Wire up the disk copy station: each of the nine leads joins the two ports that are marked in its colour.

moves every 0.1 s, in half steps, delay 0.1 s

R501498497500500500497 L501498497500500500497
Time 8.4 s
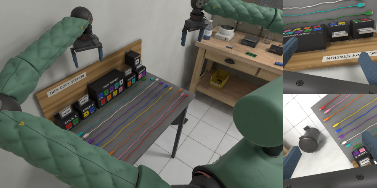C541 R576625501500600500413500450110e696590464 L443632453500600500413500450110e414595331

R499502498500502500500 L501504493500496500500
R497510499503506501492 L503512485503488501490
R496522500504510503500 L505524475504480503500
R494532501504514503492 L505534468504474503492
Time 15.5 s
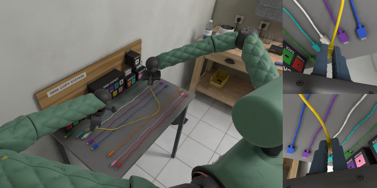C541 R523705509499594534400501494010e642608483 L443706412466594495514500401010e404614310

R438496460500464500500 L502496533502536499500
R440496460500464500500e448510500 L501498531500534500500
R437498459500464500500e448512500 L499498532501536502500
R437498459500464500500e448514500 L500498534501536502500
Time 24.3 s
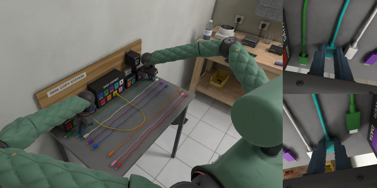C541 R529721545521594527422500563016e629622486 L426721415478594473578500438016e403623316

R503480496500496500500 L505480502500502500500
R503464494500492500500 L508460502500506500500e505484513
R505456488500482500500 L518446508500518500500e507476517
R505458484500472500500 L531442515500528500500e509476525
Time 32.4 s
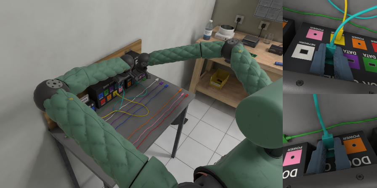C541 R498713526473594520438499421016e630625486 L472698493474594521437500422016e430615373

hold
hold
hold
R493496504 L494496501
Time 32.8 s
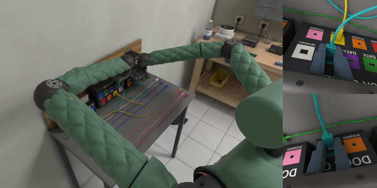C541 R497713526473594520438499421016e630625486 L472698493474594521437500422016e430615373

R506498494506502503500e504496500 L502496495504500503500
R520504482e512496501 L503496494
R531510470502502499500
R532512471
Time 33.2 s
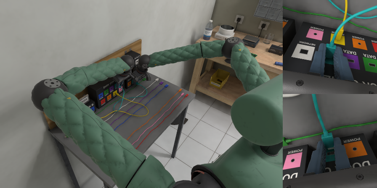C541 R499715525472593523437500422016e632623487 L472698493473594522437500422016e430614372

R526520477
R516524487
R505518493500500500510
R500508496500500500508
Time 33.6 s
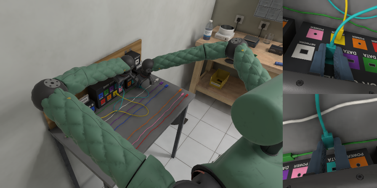C541 R504720521472593523437500422016e637624487 L472698493473594523437501423016e430614372

hold
L503496494
R501496497
R506496494
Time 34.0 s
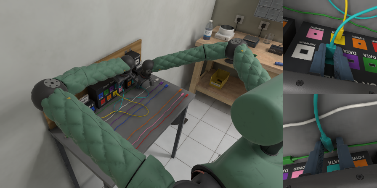C541 R504721521472593523437500422024e637625487 L472698493473594523437501423016e430614372

R510496490
R511496487
R511494487
hold
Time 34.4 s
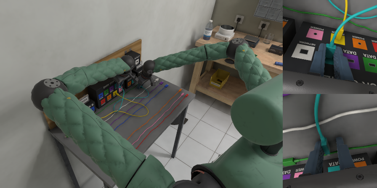C541 R506721519472593523437500422024e639624487 L472698493473593523437501423016e430613372

R503496496
R501498497
hold
hold
hold
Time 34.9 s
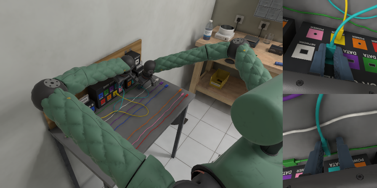C541 R507720519472593523437500422024e640624487 L472698493473594523437501423016e430613372

R507496505 L501496497
R513496511 L497496499
R515498515
R512498514
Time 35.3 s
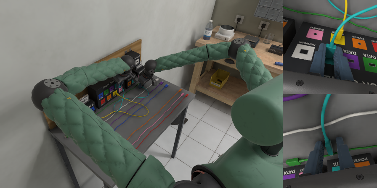C541 R509720521472593523437500422024e641624487 L472698493473594522437500423016e430614372

R506498508
hold
hold
hold
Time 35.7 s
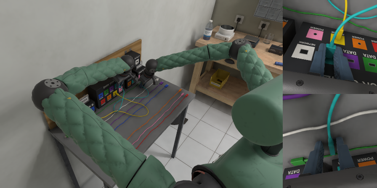C541 R510721523472593523437500422024e643625487 L472698493473594522437500423016e430614372

hold
hold
hold
hold
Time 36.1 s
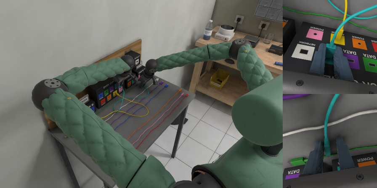C541 R510721523472593523437500422024e643625487 L472698493473594522437500423016e430614372

hold
R499492498500504500500
R499490498500510500496
R500488496500512500500
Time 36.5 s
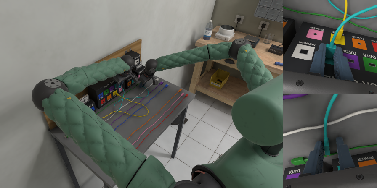C541 R510720523473593523435500424024e643625487 L472698493473594522437500423016e430614372

R500490496500512500500
hold
hold
hold
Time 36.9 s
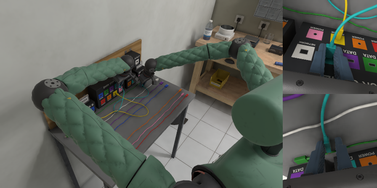C541 R510719522474593525430500428020e642624487 L472698493473594522437500423016e430614372

R501496497500500500480
hold
hold
R499498498
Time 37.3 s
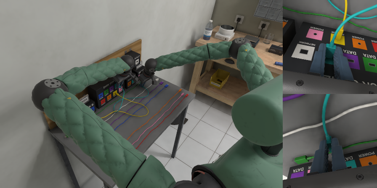C541 R510719522474593525430500428008e642624487 L472698493473594522437500423016e430614372

R499496498498502501500e485510501
R501496497496506505500e488512502
R502494499493512508500
R502492499489518513500
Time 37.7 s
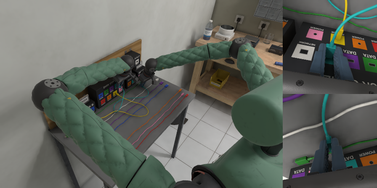C541 R510719523473593524428497431008e642623487 L472698493473594522437500423016e430614372

R503490501486522516500
R505490502487524518500
R504490500488524520500
R503490501486524521500
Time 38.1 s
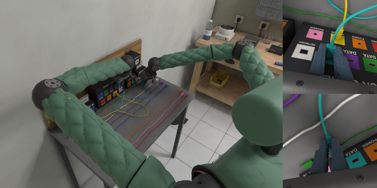C541 R511717523465592520419481445008e648626487 L472698493473594522437500422016e430614372

R503492501487524523500
R500496500489524522500
R502498499491524521500e512522501
R502500499492526523500
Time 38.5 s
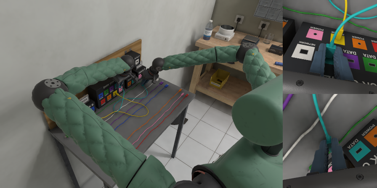C541 R511717524454587519415463463008e655631487 L472698493473594522437500422016e430614372

R503500501493524524500
R503500501494524523500
R502500499495524525500
R503498501495524525500
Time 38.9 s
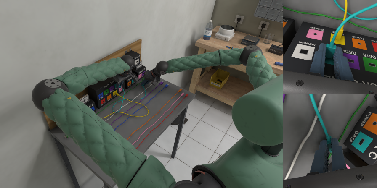C541 R512717525443579524418446482008e661634486 L472698493473594522437500422016e430614372

R503500501497524524500
R502498504499524523500
R503500501500520521500
R502498499500514513500
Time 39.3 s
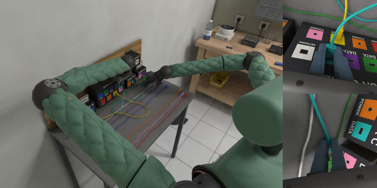C541 R513718526435569533427432497008e668643485 L472698493473594522437500422016e430614372

R502498499502508508510
R499498498502504504506
R498498496
Re484494504
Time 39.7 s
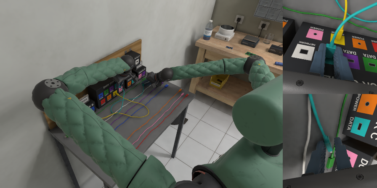C541 R513718526433565537431428501014e670649484 L472698493473594522437500423016e430614372

R503492494500500500504
R512484489499500498500
R515482490500500491505
R508484494500500482500
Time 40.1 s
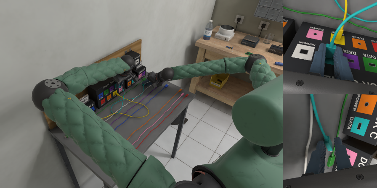C541 R515716525434566537430429501019e671647484 L472698493473594522437500422016e430614372

R500490496498498476500
R495492498499498469500
R496492500500500466503
R496490497497500465500
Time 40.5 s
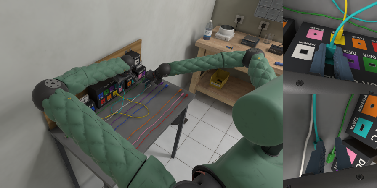C541 R515715525448577536417444501022e665638486 L472698493473594522437500423016e430614372

R497490499499500464500
R498490501499500464500
R497492499499500464500
R497488499499500464500
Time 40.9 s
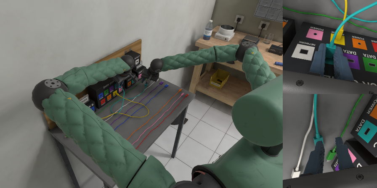C541 R514713525470589535405468501022e653629487 L472698493473594522437500422016e430614372

R499490498498500467504
R497486499498500467500e419476498
R499490498498500471500
R497490499500500479500
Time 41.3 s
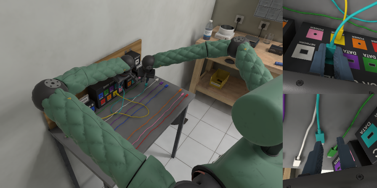C541 R514712526493594534400492501026e639622486 L472698493473594522437500422016e430614372

R499494498501502488500
hold
R501498497499500498500
hold
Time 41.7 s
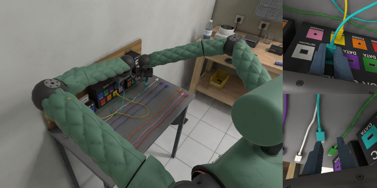C541 R514711526500594534400500502026e633619486 L472698493473594522437500423016e430614372

hold
R504502500502506499500
R510510502502512499500
R513518502500518500500
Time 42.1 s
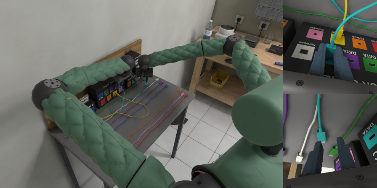C541 R515713526502594534400500506026e632620486 L472698493474594522437500423016e430614372

R516524505500522500500
R515524503502520499500
R512520501502516499500
R506516499
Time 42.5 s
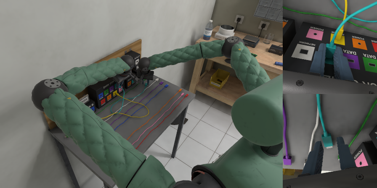C541 R517718527507594534402501519026e631622486 L472698493473594522437500423016e430614372

R502516499
R501510497
hold
hold
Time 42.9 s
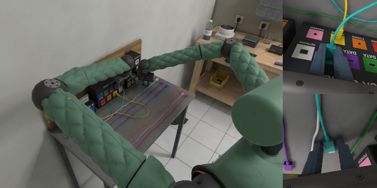C541 R518721527508594534402501521026e631624486 L472698493473594522437500423016e430614372

R501498497500502500474
hold
R501498497500500500500
hold
R501494497
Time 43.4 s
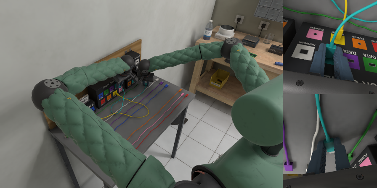C541 R518721527508594534402500522016e631624486 L472698493474594522437500423016e430614372

R501480497500498500500
R500464496500492500500
R502452490500482500500
R502450487500474500500
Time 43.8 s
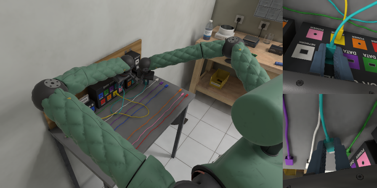C541 R518716527506594534401500517016e632622486 L472698493473594522437500423016e430614372

R502456487500468500500
R500468487500466500500
R497476486500466500500e509498500
R492482486500466500500e504500500
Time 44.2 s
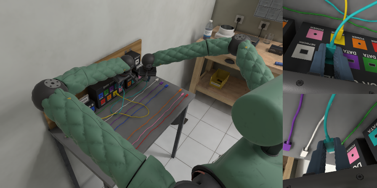C541 R518708524498594535400500493016e639618486 L472698493473594522437500423016e430614372

R491486487500466500500
R490490485500466500500
R490494485500466500500
R488496486500464500500
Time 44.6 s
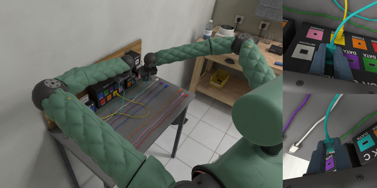C541 R516706522489594533405500468016e642617486 L472698493473594522437500423016e430614372

R488498486500464500500
R486498487500464500500
R484500488500466500500
R484504491500468500500
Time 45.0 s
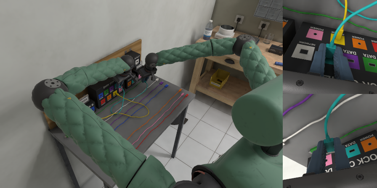C541 R514706519481594529418500443016e645619486 L472698493473594522437500423016e430614372

R477512494500468500500
R472520499500468500500e469528505
R471524504500476500500
R475520509501486502500
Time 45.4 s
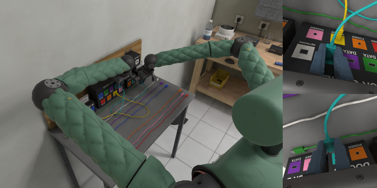C541 R508710519475594523433500425016e643622486 L472698493473594522437500423016e430614372

R486512503501492502500
R497502499
hold
hold
R489496506
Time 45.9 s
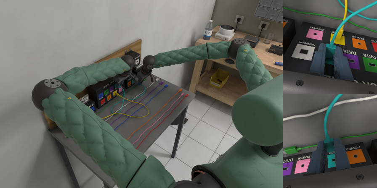C541 R506713520473594522437500422016e641625487 L472698493473594522437500423016e430614372

R478496514
R476496515
R478496514
R483496511
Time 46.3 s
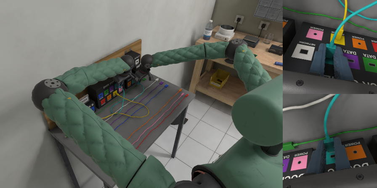C541 R502713523473594522437500422016e637626487 L472698493473594522437500423016e430614372

R487496509
R489496508
R489498508504502503500
R485498510
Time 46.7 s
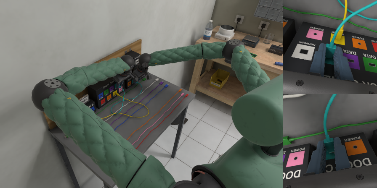C541 R499713525474594521437500422016e634626487 L472698493473594522437500423016e430614372

R484498513
hold
hold
R496496502502500504500 L498496501500500500500
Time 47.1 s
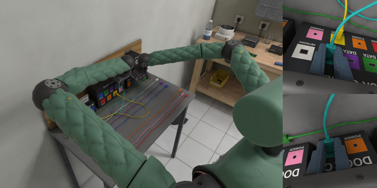C541 R499713526474594522437500422016e632627487 L472698493473594522437500422016e430614372

R503496496
R503496494503500501500
hold
hold
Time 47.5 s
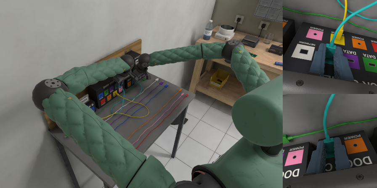C541 R499713526473593523437501422016e633626487 L472698493474594521437500422016e430614372

R501496497500500500500 L500496496500500500500
hold
hold
hold
R503496496500500500510 L501496497500500500510
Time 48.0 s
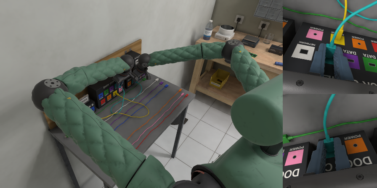C541 R499713526473593523437500422016e634626487 L472698493474594521437500422016e430614372

R503496496500500500508 L501496497500500500508
hold
hold
R504490495 L503492496501500502500
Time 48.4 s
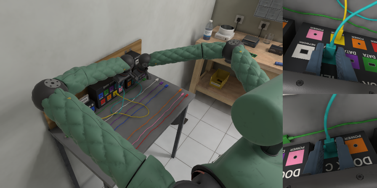C541 R499713526473593523437500422024e634626487 L472698493474594521437500422024e430614372

R512476489500502500500 L509478491
R526466481500508500500 L515468476503494501500
R548466475500520500500 L521468450503480501500
R563472469500530500497 L523472429500470500497
